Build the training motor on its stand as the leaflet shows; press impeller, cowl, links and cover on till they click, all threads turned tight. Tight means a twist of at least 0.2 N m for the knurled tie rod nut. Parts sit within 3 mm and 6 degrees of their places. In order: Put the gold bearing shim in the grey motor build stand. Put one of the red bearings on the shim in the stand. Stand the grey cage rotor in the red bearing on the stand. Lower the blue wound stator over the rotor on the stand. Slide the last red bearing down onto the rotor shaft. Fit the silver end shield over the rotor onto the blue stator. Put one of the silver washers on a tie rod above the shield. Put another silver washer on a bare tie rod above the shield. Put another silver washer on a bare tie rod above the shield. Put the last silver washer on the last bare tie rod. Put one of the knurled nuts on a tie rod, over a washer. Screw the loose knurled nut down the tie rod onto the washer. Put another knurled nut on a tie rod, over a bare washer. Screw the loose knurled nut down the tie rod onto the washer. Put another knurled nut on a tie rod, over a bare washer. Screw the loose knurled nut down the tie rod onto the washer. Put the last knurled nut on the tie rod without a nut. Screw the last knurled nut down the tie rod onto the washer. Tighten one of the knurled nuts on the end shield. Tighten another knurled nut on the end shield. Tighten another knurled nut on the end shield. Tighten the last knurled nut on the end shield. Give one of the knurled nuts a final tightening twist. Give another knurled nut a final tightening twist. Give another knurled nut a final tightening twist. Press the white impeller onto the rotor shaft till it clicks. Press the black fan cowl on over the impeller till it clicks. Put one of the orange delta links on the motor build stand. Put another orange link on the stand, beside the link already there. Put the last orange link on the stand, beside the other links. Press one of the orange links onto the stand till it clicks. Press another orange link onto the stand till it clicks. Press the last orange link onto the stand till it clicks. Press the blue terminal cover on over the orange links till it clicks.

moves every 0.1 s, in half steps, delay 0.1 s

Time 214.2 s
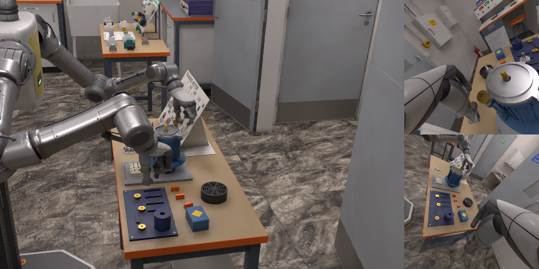C525 R473663521500600500545500589008t517533622i518568623m507547580r489544571e379630488 L488691681510599489433515573017t516472622i517425623m507453580r489457571e391675731

L495498474t500501500
L525498469
L533498468
L530500464t501493499
L523496460t501492499
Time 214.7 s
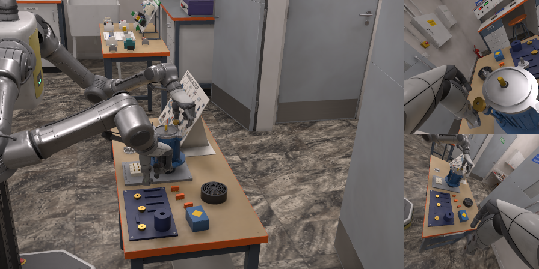C525 R473663521500600500545500589008t517533622i518568623m507547580r489544571e380630489 L490692675510599489433515573023t515478623i517425623m507453580r489457571e392675729

L520494472t501493499
L524496491t501493499
L508496528t501495499
L473498568t500501500
L444500568t499503500
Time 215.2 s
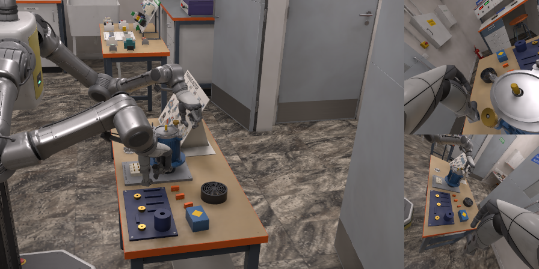C525 R473663520500600500545500589008t517533622i518568623m507547580r489544571e379630488 L495691674510599489434514573015t516470621i517425623m507453580r489457571e397672726

L432498528t499503501
L453498492
L495498474
L527498471e531492470
L533498468
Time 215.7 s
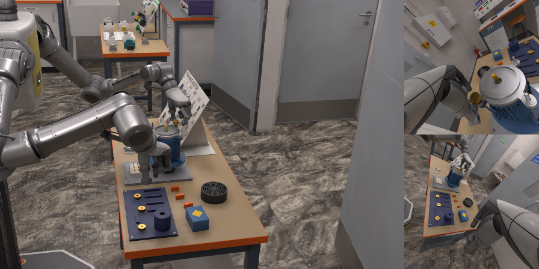C525 R472663521500600500545500589008t517533622i518568623m507547580r489544571e379630489 L486691678510599489433515573023t515477623i517425623m507453580r489457571e388676732

L528500463t501494499
L523496460t501493498
L522494472t501494498
L524496491t501494499
L508498528
